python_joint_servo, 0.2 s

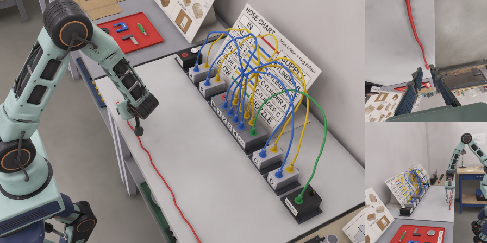R joints -8 33 -7 127 73 50 24, 399 204 55, -2 69 -72, -100 -7 -3, 24. Torso joints 377. Base. Camera 149 -757 1121, 29 58 -76, 90 -44 0
arm.servo_j([-0.139, 0.577, -0.125, 2.222, 1.270, 0.881, 0.411])
arm.gripper.move(0.024)
torso.move(0.377)
base.move(0.000, 0.000, 0.000)

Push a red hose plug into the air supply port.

arm.servo_j([-0.128, 0.610, -0.107, 2.220, 1.314, 0.889, 0.387])
